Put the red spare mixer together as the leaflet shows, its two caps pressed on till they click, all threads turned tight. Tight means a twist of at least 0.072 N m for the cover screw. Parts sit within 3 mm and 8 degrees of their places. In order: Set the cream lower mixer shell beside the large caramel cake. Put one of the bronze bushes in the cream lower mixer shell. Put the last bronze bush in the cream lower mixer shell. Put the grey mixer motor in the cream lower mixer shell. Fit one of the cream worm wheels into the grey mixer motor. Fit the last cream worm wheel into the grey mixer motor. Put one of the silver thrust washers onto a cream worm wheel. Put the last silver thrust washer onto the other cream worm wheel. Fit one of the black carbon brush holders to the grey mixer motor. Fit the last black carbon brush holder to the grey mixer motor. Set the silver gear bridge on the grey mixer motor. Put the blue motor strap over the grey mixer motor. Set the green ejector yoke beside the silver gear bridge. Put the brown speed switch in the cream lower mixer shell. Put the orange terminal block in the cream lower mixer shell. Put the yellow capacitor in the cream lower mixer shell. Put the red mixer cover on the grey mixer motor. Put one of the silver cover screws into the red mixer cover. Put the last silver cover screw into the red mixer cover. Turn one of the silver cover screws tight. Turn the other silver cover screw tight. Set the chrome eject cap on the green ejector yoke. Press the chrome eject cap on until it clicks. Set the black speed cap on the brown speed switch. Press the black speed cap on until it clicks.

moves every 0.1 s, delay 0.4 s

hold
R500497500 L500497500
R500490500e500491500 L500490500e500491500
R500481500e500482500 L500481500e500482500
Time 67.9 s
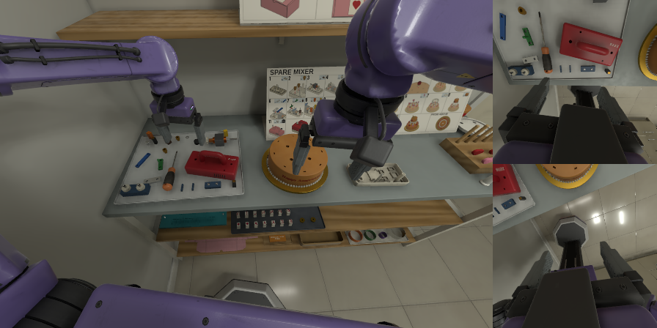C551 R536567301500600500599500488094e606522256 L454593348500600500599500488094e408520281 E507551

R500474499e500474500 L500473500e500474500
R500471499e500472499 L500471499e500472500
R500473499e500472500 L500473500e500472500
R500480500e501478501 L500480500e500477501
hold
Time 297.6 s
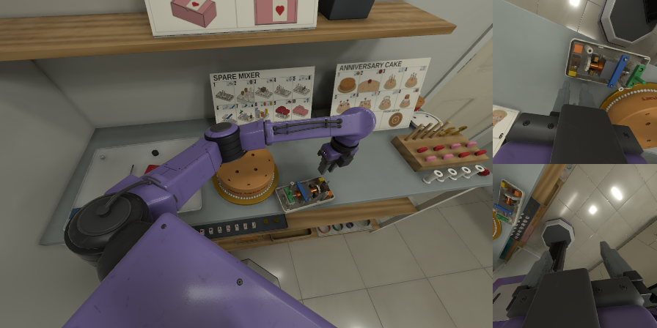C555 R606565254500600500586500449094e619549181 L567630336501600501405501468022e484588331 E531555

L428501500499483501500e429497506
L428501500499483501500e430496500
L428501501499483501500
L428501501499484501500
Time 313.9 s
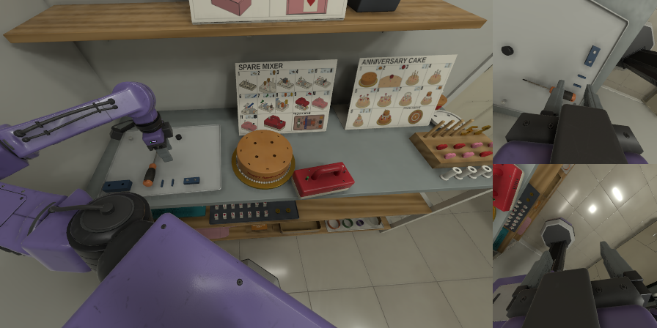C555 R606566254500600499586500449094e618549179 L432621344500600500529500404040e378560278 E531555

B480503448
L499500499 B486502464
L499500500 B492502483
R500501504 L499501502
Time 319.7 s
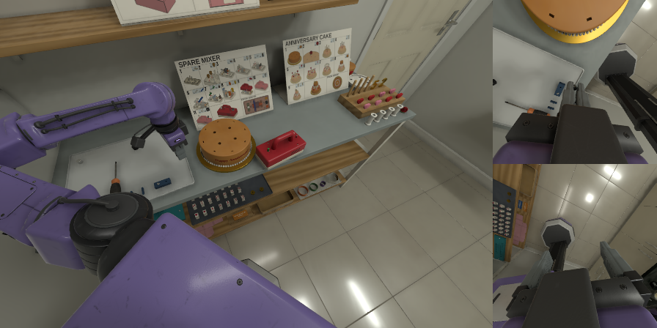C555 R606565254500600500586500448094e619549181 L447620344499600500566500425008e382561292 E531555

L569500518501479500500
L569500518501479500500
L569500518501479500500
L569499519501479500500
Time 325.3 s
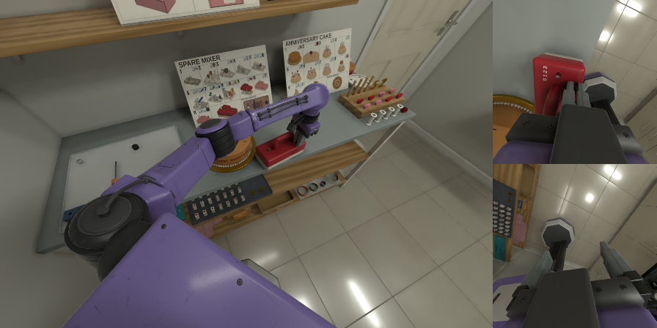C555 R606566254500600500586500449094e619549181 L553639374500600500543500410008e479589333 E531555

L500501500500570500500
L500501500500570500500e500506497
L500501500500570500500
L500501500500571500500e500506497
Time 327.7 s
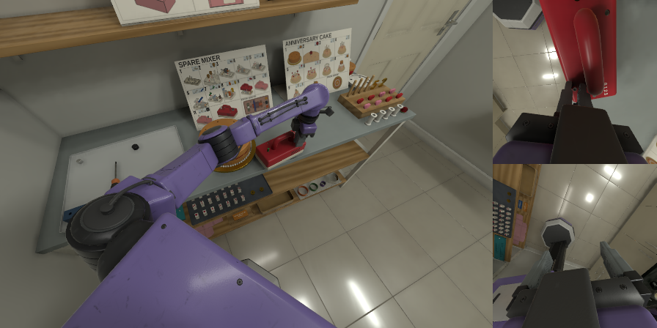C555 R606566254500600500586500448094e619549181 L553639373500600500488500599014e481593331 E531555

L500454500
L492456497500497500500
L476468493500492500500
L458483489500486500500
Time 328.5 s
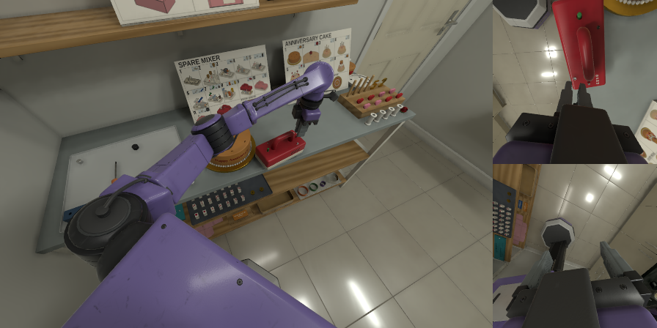C555 R606566254500600500586500448094e619549181 L550624373500600500485500599014e477586335 E531555

L431501478499476501500e426496496
L431501479498475501500
L431501479498475501500
L431501479498475501500
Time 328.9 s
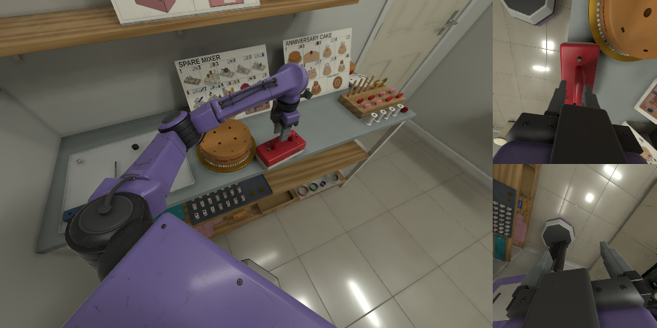C555 R606565254500600500586500448094e619549181 L529622367501600501459499591033e454588340 E531555

L431501479499475501500
L431500479499475500500
L431500479499475500500
L431500480499475501500
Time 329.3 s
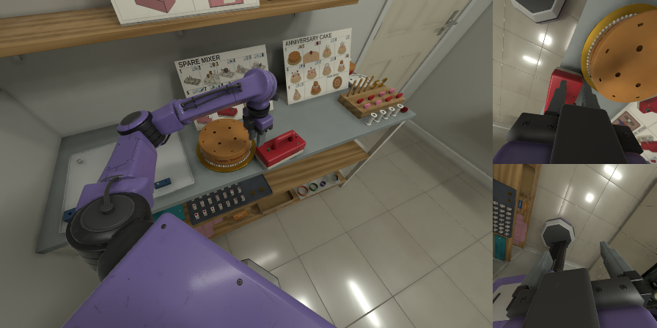C555 R606565254500600500586500448094e619549181 L509622361501600501438500578033e430586338 E531555

L431501480499476501500
L431500480499476501500
L431500479499476500500e454464433
L432500479499475500500
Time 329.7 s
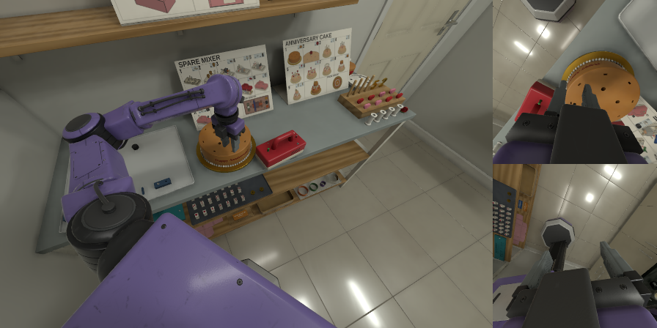C555 R606565254500600500586500448094e619549181 L483622353501600501416501555033e407580327 E531555

L432500479500475501500
L432500480500475501500
L432502480500476501500
L433507481500476500500
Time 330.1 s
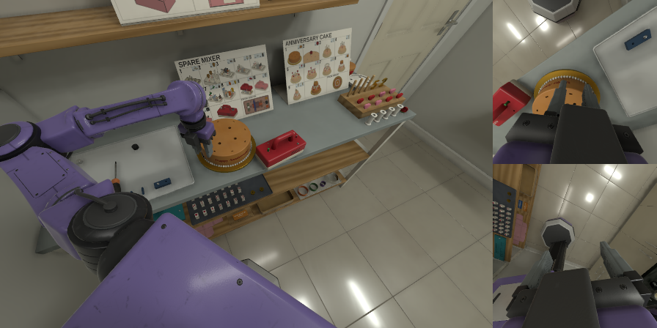C555 R606565254500600500586500448094e619549181 L460622346501600500404501530033e389570308 E531555

L435515481500476500500
L441527483499476500500
L450540485499476500500
L463547489500480501500e501500482
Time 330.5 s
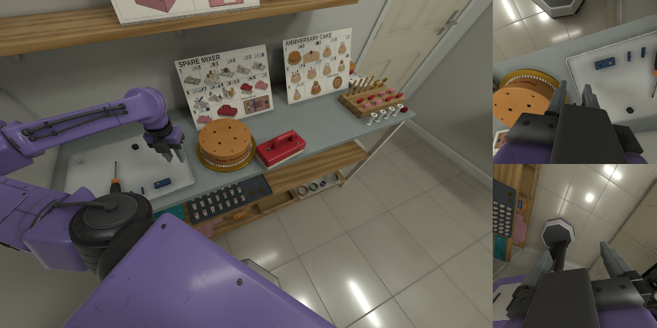C555 R606565254500600500586500448094e619548181 L438622340500600500400500501033e380559283 E531555

L477549493500486501500e499502496
L488542496
L495530498
L498517499
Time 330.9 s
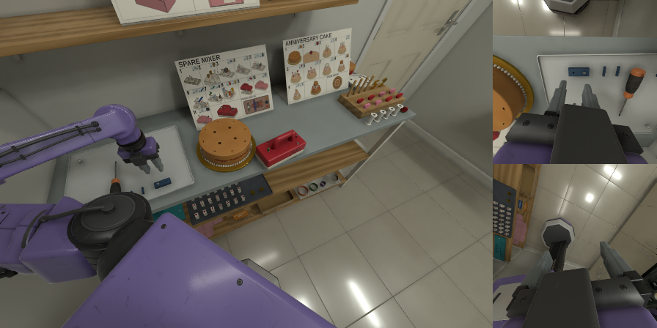C555 R606565254500600500586500448094e619549181 L419632335501600500403501474033e379556264 E531555

hold
L501502500
hold
hold
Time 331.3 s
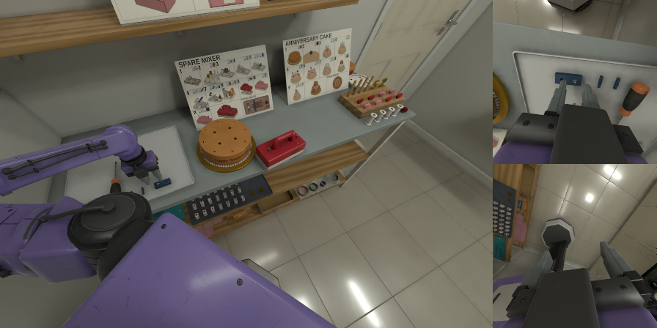C555 R606566254500600500586500449094e619549181 L414645333500600500406500465033e379557264 E531555

hold
L500505500500500500488
L500511500
L500515500
L500515500
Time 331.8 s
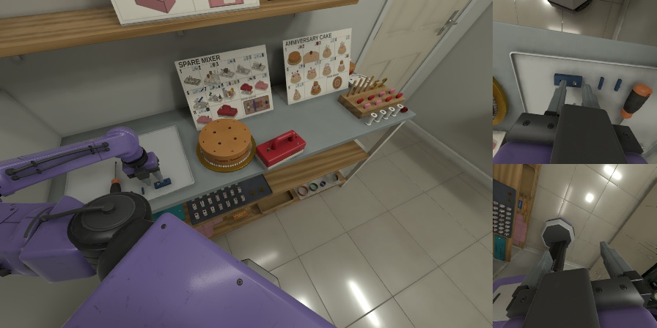C555 R606566254500600500586500448094e619549181 L414646333500600500406500465033e378558265 E531555

L500511500
hold
hold
L500500500500500500479
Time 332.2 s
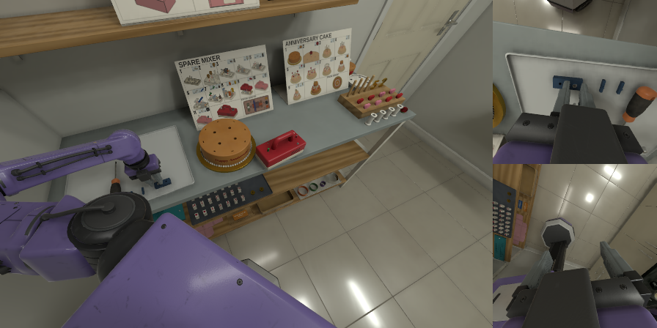C555 R606566254500600500586500448094e619549181 L414650333500600500406500465021e378559266 E531555

hold
hold
hold
hold
hold
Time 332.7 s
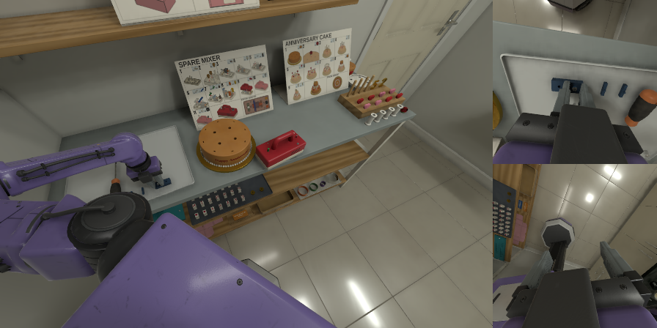C555 R606566254500600500586500448094e619549181 L414652333500600500406500465021e378559267 E531555

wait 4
L500492500
L500483500
L502469500500499500500
L505458501500496500500
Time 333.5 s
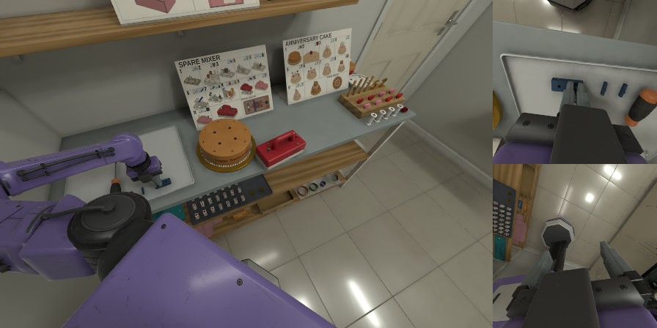C555 R606566254500600500586500448094e619549181 L414652333500600500406500465008e378559267 E531555

L512449504500484500500
L520445508500470500500
L532449512499460500500
L542456516499455500500
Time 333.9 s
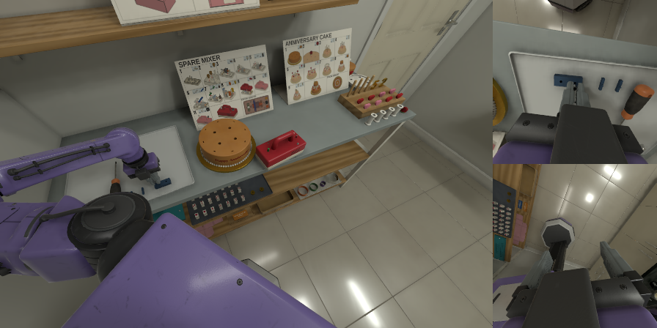C555 R606566254500600500586500448094e619549181 L415645333500600500406500465008e378558265 E531555

L551466520499453500500
L556476522500453499500e508490554
L560485523500453499500e508504561
L562492523500453499500e509524567
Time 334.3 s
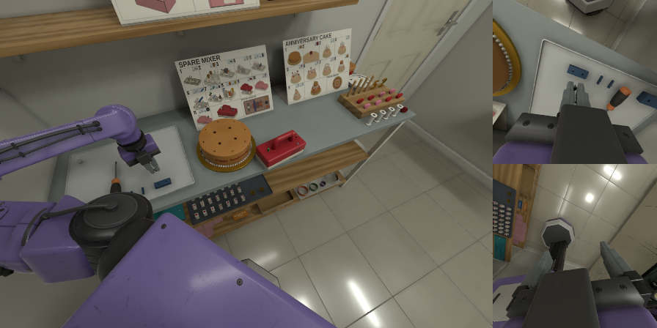C555 R606566254500600500586500448094e619549181 L422628336500600500423500436008e380553265 E531555

L563496523500453499500e511544570
L562499524501453499500e518557571
L562500524501452500500e528560569
L562500524501452500500e538556567
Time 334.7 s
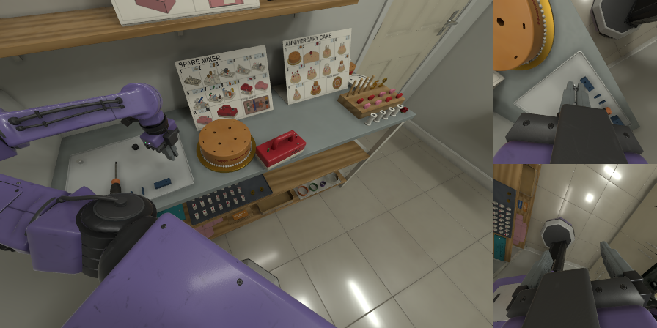C555 R606566254500600500586500449094e619549181 L440620343499600500467499406008e382549282 E531555

L563500524501453500500e546545561
L563499524501453500500
L563499524501453500500
L563499523501453500500
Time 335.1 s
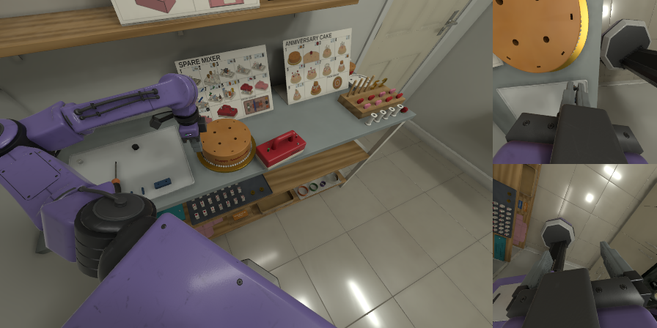C555 R606565254500600500586500448094e620549181 L458620350500600499513499401008e387566305 E531555

L562500523501453500500
L562500523501453500500e559505531
L562500523500453499500e559501526
L561500523500453499500e559499521
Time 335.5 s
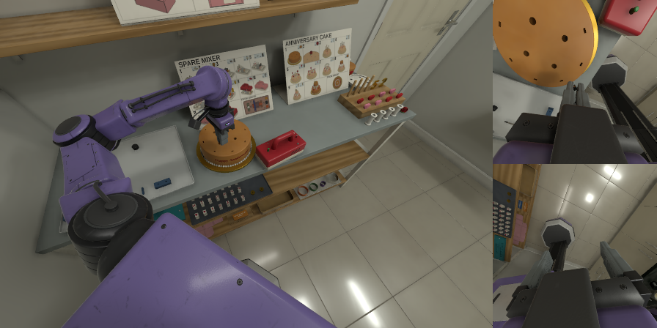C555 R606566254500600500586500448094e619549181 L481619359500600500568500426008e403579325 E531555

L559501523501454499500e560496517
L556502522501456500500
L545506517501464500500
L532510513501473499500
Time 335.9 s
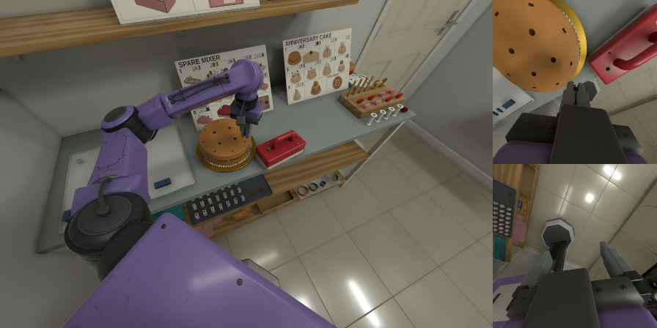C555 R606565254500600500586500448094e619549181 L502619367499600499596500471008e423581336 E531555

L517510507501484499500
L507507504
hold
hold
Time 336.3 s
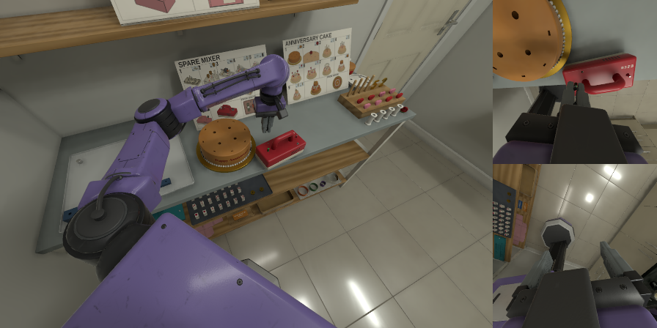C555 R606565254500600500586500448094e619549181 L519620374499600499598501518008e443579341 E531555

L500500500
hold
L500505500
L499514500
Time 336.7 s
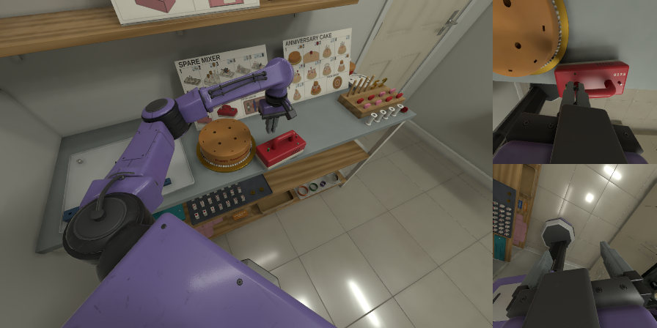C555 R606565254500600500586500448094e619549181 L523622375500600500596500527008e447579341 E531555

L499524500e498514498
L499530500e497518497
L500529500e498517497
L500525500
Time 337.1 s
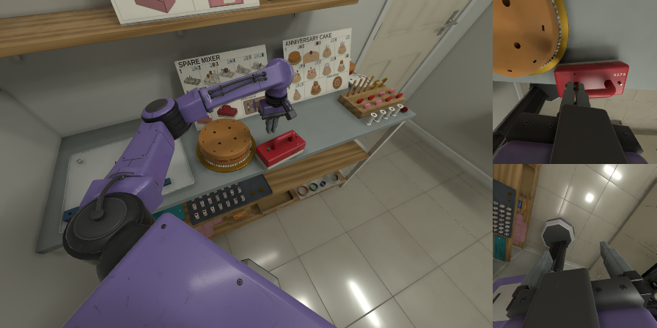C555 R606565254500600500586500448094e619549181 L523623375500600500596500527008e447579341 E531555

L500518500
L500512500
L500507499
L500505500
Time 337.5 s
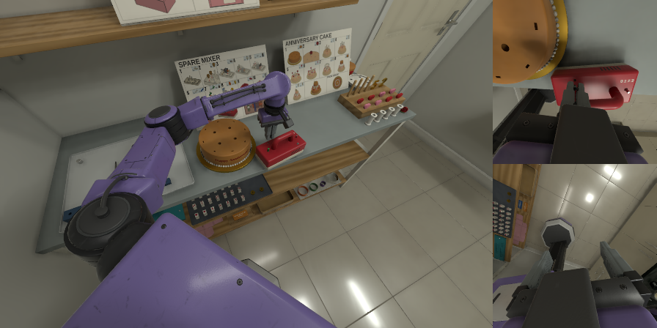C555 R606565254500600500586500448094e619549181 L523631375500600500596500527008e447584341 E531555

L500504500
L500504500
hold
hold
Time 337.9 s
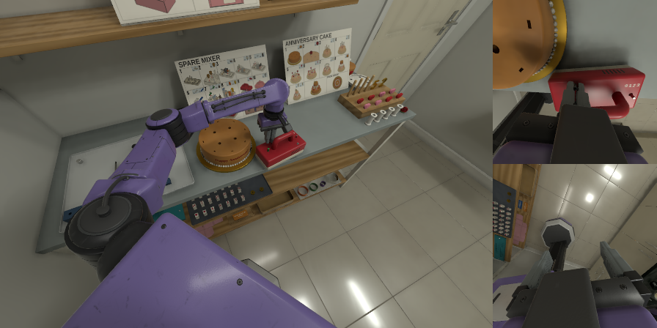C555 R606565254500600500586500448094e619549181 L523637375500600500596500527008e447586340 E531555

hold
L500501500
L500503500
hold
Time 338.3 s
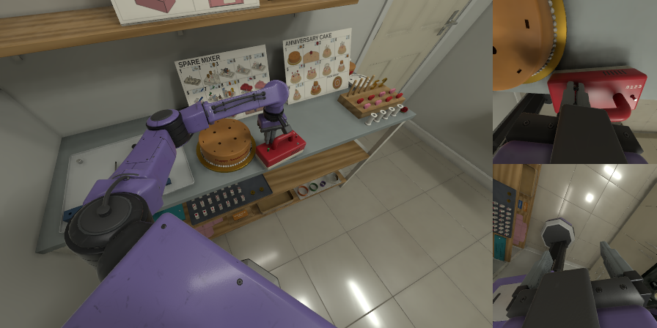C555 R606565254500600500586500448094e619549181 L523638375500600500596500527008e447587340 E531555

L500503500
L500502500
hold
hold
L500501500500522500500e501506499
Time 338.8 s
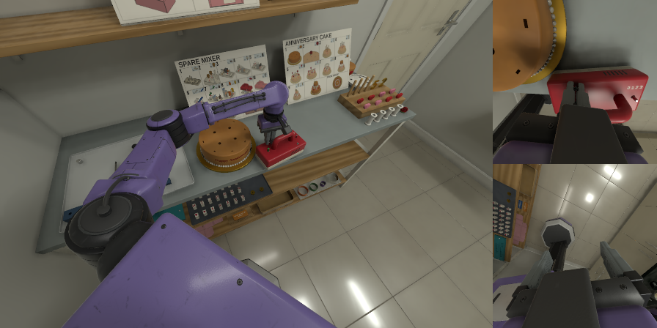C555 R606565254500600500586500448094e619549181 L523638375500600500596500527008e447587340 E531555

L500501500500544500500
L500501500500561500500e500511497
L500501500500567500500
L500501500500569500500e502512497
L500501500500570500500
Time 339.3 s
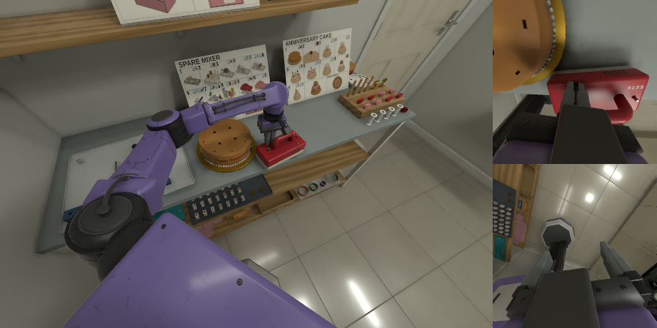C555 R606565254500600500586500449094e619549181 L523639375500600500597500522008e447587340 E531555

L500501500500570500500e503512497
L500501500500570500500
L500501500500569500500e503512496
L500501500500569500500
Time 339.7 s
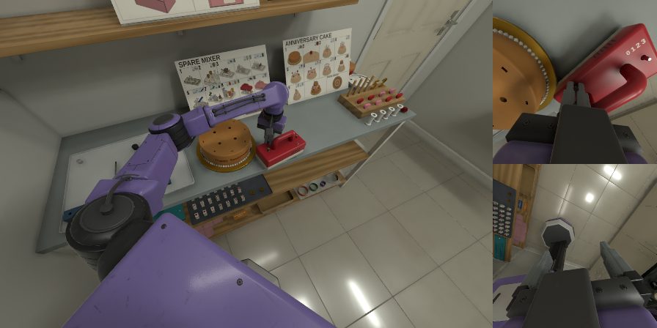C555 R606565254500600500586500448094e619549181 L523639375500600500588500452008e447590339 E531555

L500501500500570500500e503512496
L500501500500570500500
L500501500500570500500
L500501500500569500500
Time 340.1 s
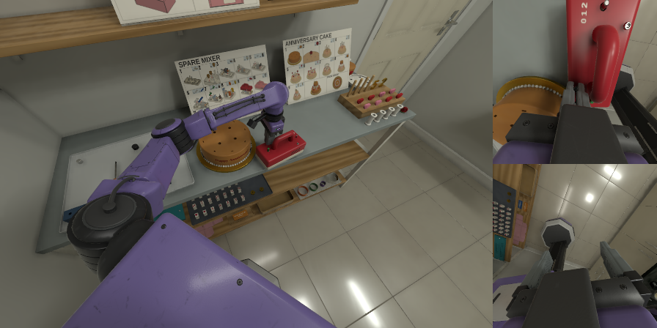C555 R606565254500600500586500448094e619549181 L523639375500600500527500404008e448594339 E531555

L500501500500569500500
L500501500500566500500
L500501500500547500500
L500501500500526500500
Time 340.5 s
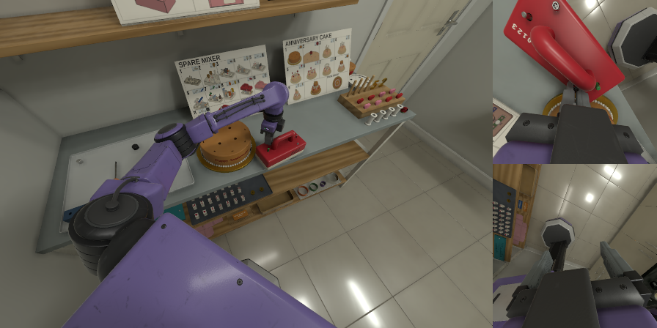C555 R606566254500600500586500449094e619549181 L523639375500600500450500414008e449597338 E531555

hold
hold
hold
hold
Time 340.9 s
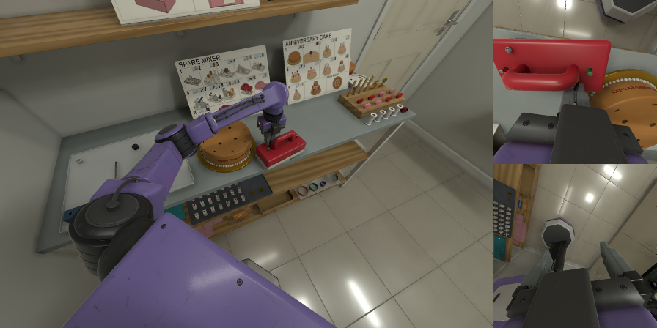C555 R606566254500600500586500448094e619549181 L523639375500600500407500464008e449597338 E531555

L500501500500500500510
L500501500500500500506
hold
hold
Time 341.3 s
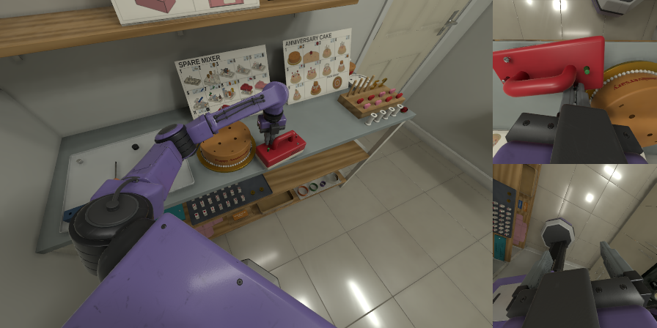C555 R606566254500600500586500448094e619549181 L523639375500600500402500478008e449597338 E531555

L500498500
L500495500
L499493501500486500500
L498494503500463500500
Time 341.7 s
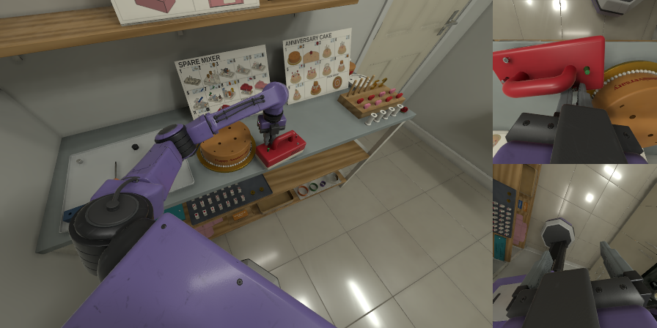C555 R606566254500600500586500448094e619549181 L523639375500600500402500478014e449597337 E531555

L497495504500441500500e497486505
L497498503500429500500e496487504
L499499502500425500500
L500499501500424500500e498489503
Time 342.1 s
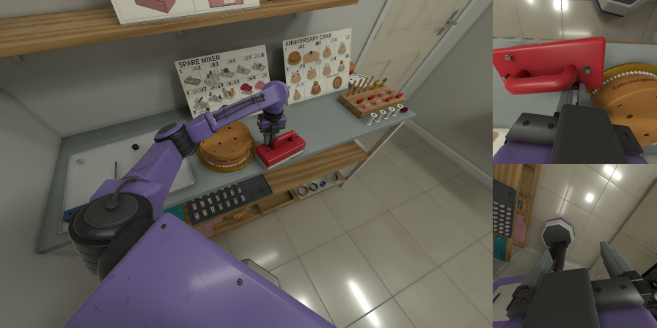C555 R606566254500600500586500448094e619549181 L523638375500600500403500475014e449596338 E531555

L500499501500424500500
L500500500500424500500e498490502
L499500500500423500500
L500500500500423500500e499490502
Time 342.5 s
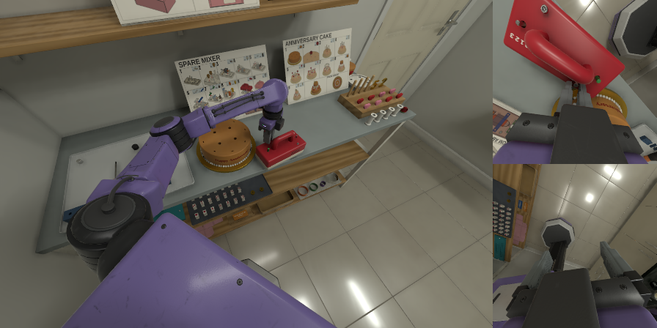C555 R606565254500600500586500448094e619549181 L522637376500600500454500411014e447592339 E531555

L500499500500423499500
L500500500499424499500e499491502
L500499500500424499500
L499500500500424500500e498491501
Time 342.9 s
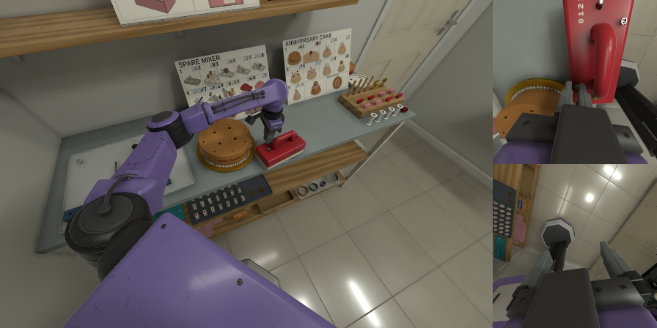C555 R606566254500600500586500448094e619549181 L522637376500600500539501408014e447588340 E531555

L500500499500423500500
L502500496499423500500e500491501
L503502496500436500500e501491501
L502505497500460500500e500498500
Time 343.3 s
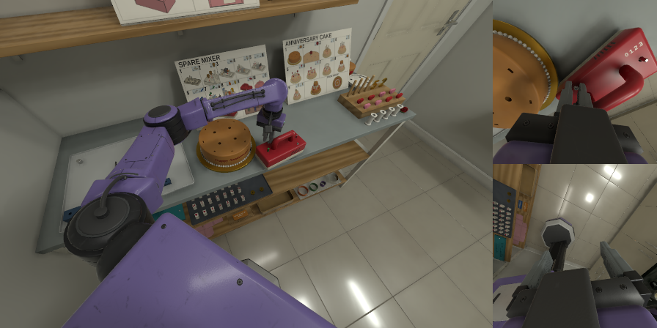C555 R606565254500600500586500448094e619549181 L522637376500600500596500471014e446584341 E531555

L501506498
L500505499
hold
hold
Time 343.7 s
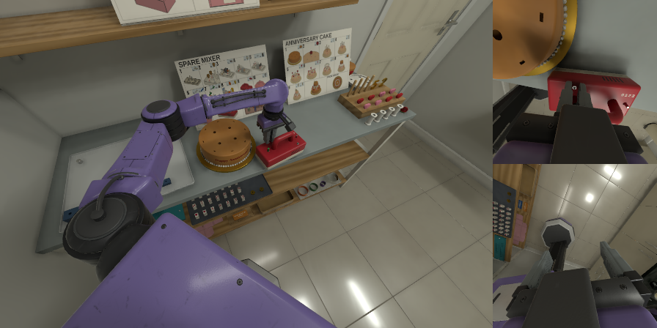C555 R606565254500600500586500448094e619549181 L522637376500600500590500544014e446580341 E531555

hold
hold
L500500500500500500486
hold
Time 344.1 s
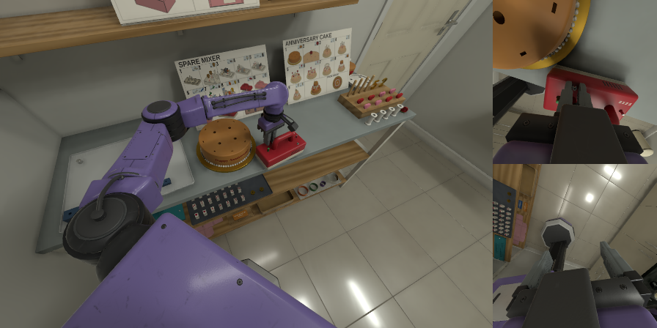C555 R606565254500600500586500448094e619549181 L523639375500600500582500558014e446581341 E531555

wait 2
L500500500500512500500
L500500500500533500500
L500500500500552500500e500508499
L500500500500562500500
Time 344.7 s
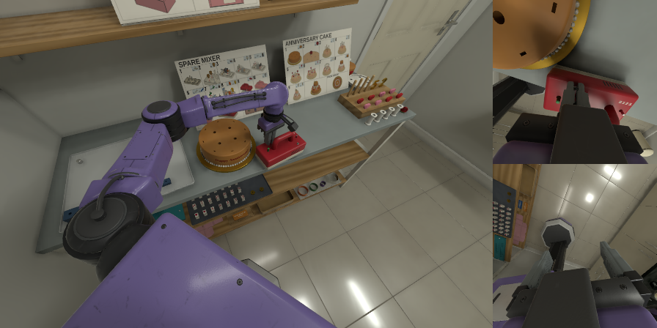C555 R606565254500600500586500448094e619549181 L523639375500600500582500558007e446581341 E531555

L500500500500566500500e500512498
L500500500500567500500
L500500500500568500500e501512498
L500500500500568500500
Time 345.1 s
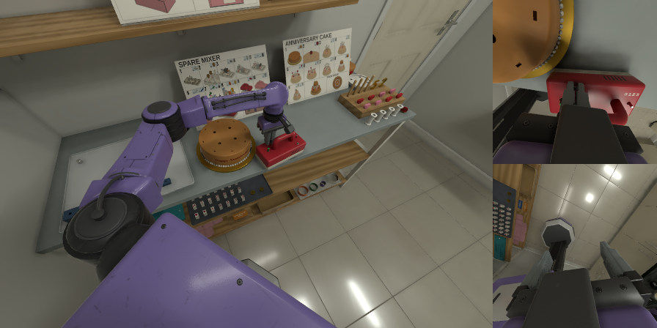C555 R606565254500600500586500448094e619549181 L523639375500600500592500540007e446581341 E531555

L500500500500568500500e502512498
L500500500500568500500
L500500500500568500500e503511498
L500500500500568500500
